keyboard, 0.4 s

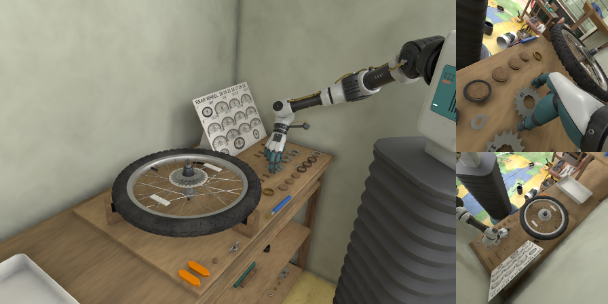R 236 667 1214, -1 100 -2, -40 -2 -92, 92, tips 15 -7 124, 24 101 125, 7 100 125, -10 40 66, -21 39 59. Base. Camera 1477, 2 45 89, 100 -4 0

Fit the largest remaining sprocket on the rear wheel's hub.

> d1 f1 x14 thumb 0 8 0 index 0 -11 0 middle 0 -9 0
